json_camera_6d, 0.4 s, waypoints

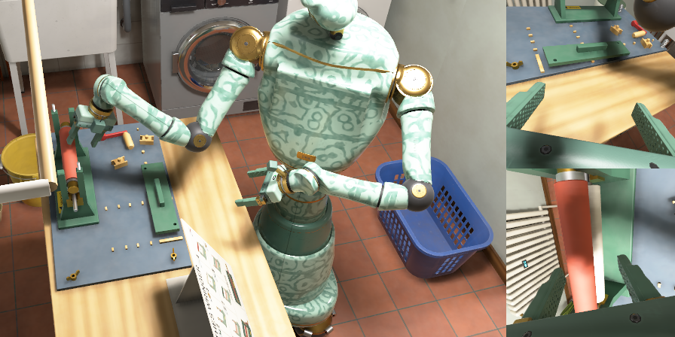R -510 -81 1880, -52 68 52, 76 9 64, 66. L -20 58 1843, -85 14 50, 29 -68 68, 110. Base. Camera 1532, 9 -69 -71
{"right": {"position": [-0.510, -0.081, 1.880], "rotation": [-0.389, -0.732, 0.559, 0.760, 0.088, 0.644], "gripper": 0.066}, "left": {"position": [-0.020, 0.058, 1.843], "rotation": [-0.434, -0.722, -0.538, 0.285, -0.677, 0.679], "gripper": 0.110}, "base": [0.000, 0.000, 0.000]}

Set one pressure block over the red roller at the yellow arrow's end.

{"right": {"position": [-0.469, -0.084, 1.940], "rotation": [-0.769, -0.613, 0.178, 0.490, -0.387, 0.782], "gripper": 0.061}, "left": {"position": [-0.021, 0.057, 1.843], "rotation": [-0.435, -0.722, -0.537, 0.285, -0.677, 0.679], "gripper": 0.110}, "base": [0.000, 0.000, 0.000]}
